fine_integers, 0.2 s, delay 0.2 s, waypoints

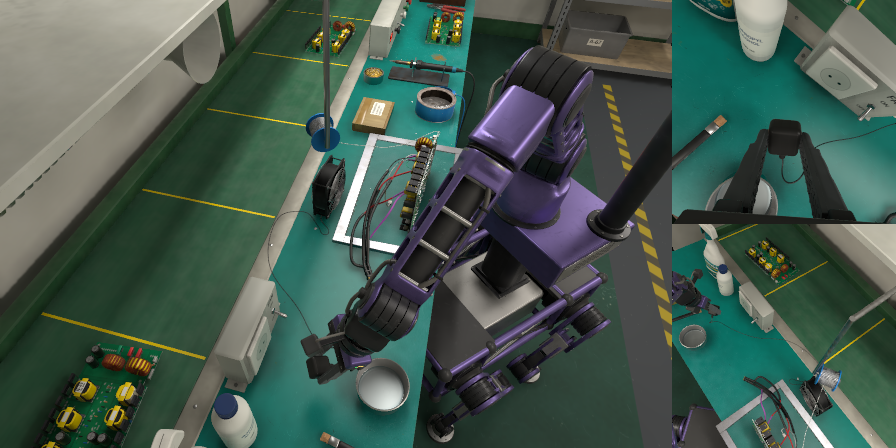R 610 100 100, 30 -25 -92, -25 -95 18, 35. Camera 749 384 840, -33 -57 -75, -87 50 1
61011,10005,10041,28610,-3196,4964,3473

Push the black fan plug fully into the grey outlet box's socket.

60975,9327,10152,27574,-4229,6907,0
